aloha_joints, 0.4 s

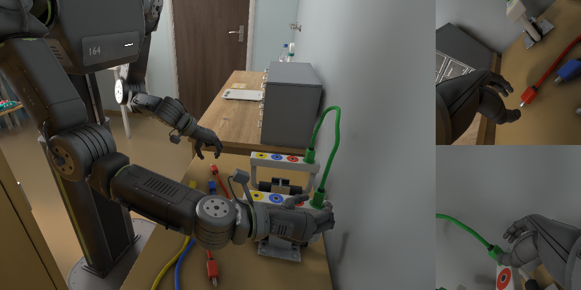R joints 25 5 -2 57 96 -33 -9, 666 -114 917, 35 93 -14, 94 -35 0, 28, tips 13 19 104, 20 60 105, 5 60 105, -8 34 55, -18 33 50. L joints -21 -2 -31 116 -53 -80 56, 334 115 814, 2 17 -98, -85 -52 -11, 33, tips 13 -17 104, 20 -62 105, 5 -62 105, -9 -33 56, -18 -33 50. Torso joints 801. Base. Camera 639 -521 1246, -34 80 -49, 92 40 0
[-0.374, -0.042, -0.540, 2.022, -0.931, -1.404, 0.984, 0.41, 0.013, -0.017, 0.104, 0.020, -0.062, 0.105, 0.005, -0.062, 0.105, -0.009, -0.033, 0.056, -0.018, -0.033, 0.050, 0.444, 0.088, -0.038, 0.998, 1.669, -0.574, -0.156, 0.35, 0.013, 0.019, 0.104, 0.020, 0.060, 0.105, 0.005, 0.060, 0.105, -0.008, 0.034, 0.055, -0.018, 0.033, 0.050, 0.801, 0.000, 0.000, 0.000]

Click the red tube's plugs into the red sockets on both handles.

[-0.289, -0.089, -0.498, 1.906, -0.861, -1.403, 0.968, 0.45, 0.013, -0.015, 0.104, 0.020, -0.064, 0.105, 0.005, -0.064, 0.105, -0.009, -0.033, 0.056, -0.018, -0.033, 0.049, 0.326, 0.187, -0.139, 1.234, 1.625, -0.503, -0.200, 0.42, 0.013, 0.016, 0.104, 0.020, 0.062, 0.105, 0.005, 0.062, 0.105, -0.008, 0.034, 0.055, -0.018, 0.033, 0.050, 0.800, 0.000, 0.000, 0.000]
